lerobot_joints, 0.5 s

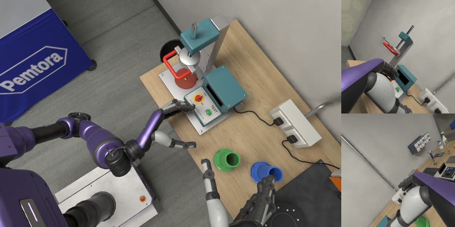R joints 101 48 -74 138 -142 91 -17, 736 -162 1297, 68 66 -33, 66 -74 -11, 168, tips 26 -18 216, 37 182 218, 7 183 219, -22 184 213, -49 181 180. L joints 29 11 -49 131 -37 -90 125, 744 65 1043, 82 -50 -28, -53 -85 -1, 138, tips 27 0 218, 37 -164 219, 7 -164 220, -22 -165 213, -48 -166 187. Torso joints 412. Camera 584 -28 1986, 12 19 -97, 84 -55 0
{"right_j1.pos": 100.7, "right_j2.pos": 48.3, "right_j3.pos": -74.2, "right_j4.pos": 138.5, "right_j5.pos": -142.4, "right_j6.pos": 91.1, "right_j7.pos": -17.3, "right_grip.pos": 100, "right_thumb_x.pos": 26.2, "right_thumb_y.pos": -18.5, "right_thumb_z.pos": 216.2, "right_index_x.pos": 36.9, "right_index_y.pos": 182.3, "right_index_z.pos": 218.3, "right_middle_x.pos": 6.9, "right_middle_y.pos": 183.1, "right_middle_z.pos": 219.3, "right_ring_x.pos": -21.9, "right_ring_y.pos": 183.8, "right_ring_z.pos": 212.8, "right_little_x.pos": -49.1, "right_little_y.pos": 180.7, "right_little_z.pos": 180.0, "left_j1.pos": 29.0, "left_j2.pos": 11.1, "left_j3.pos": -49.5, "left_j4.pos": 130.6, "left_j5.pos": -36.8, "left_j6.pos": -89.9, "left_j7.pos": 124.9, "left_grip.pos": 82, "left_thumb_x.pos": 26.5, "left_thumb_y.pos": -0.1, "left_thumb_z.pos": 218.2, "left_index_x.pos": 36.7, "left_index_y.pos": -163.5, "left_index_z.pos": 219.4, "left_middle_x.pos": 7.0, "left_middle_y.pos": -164.1, "left_middle_z.pos": 219.7, "left_ring_x.pos": -21.8, "left_ring_y.pos": -164.5, "left_ring_z.pos": 212.7, "left_little_x.pos": -48.4, "left_little_y.pos": -166.5, "left_little_z.pos": 187.2, "t1.pos": 411.9}

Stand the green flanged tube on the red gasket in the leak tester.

{"right_j1.pos": 100.7, "right_j2.pos": 48.4, "right_j3.pos": -74.1, "right_j4.pos": 138.6, "right_j5.pos": -142.3, "right_j6.pos": 90.9, "right_j7.pos": -17.4, "right_grip.pos": 100, "right_thumb_x.pos": 26.1, "right_thumb_y.pos": -18.5, "right_thumb_z.pos": 216.2, "right_index_x.pos": 36.9, "right_index_y.pos": 182.3, "right_index_z.pos": 218.3, "right_middle_x.pos": 6.9, "right_middle_y.pos": 183.1, "right_middle_z.pos": 219.3, "right_ring_x.pos": -22.0, "right_ring_y.pos": 183.8, "right_ring_z.pos": 212.8, "right_little_x.pos": -49.1, "right_little_y.pos": 180.7, "right_little_z.pos": 180.0, "left_j1.pos": 35.4, "left_j2.pos": 1.6, "left_j3.pos": -57.0, "left_j4.pos": 120.8, "left_j5.pos": -38.3, "left_j6.pos": -93.7, "left_j7.pos": 127.0, "left_grip.pos": 82, "left_thumb_x.pos": 26.7, "left_thumb_y.pos": 0.2, "left_thumb_z.pos": 218.2, "left_index_x.pos": 36.7, "left_index_y.pos": -163.6, "left_index_z.pos": 219.4, "left_middle_x.pos": 7.0, "left_middle_y.pos": -164.4, "left_middle_z.pos": 219.4, "left_ring_x.pos": -21.8, "left_ring_y.pos": -164.4, "left_ring_z.pos": 212.7, "left_little_x.pos": -48.8, "left_little_y.pos": -166.2, "left_little_z.pos": 187.0, "t1.pos": 411.5}
